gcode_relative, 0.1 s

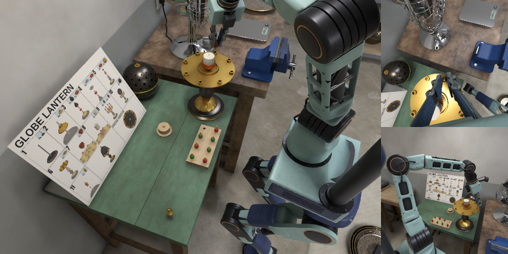R 437 -168 259, 23 -25 -94, -73 -69 0, 15. Camera 136 575 799, 29 -54 -79, -88 -48 0

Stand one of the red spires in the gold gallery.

G91 G1 X0.9 Y0.2 Z-5.1 A0.0 B0.0 C0.0 S10.4
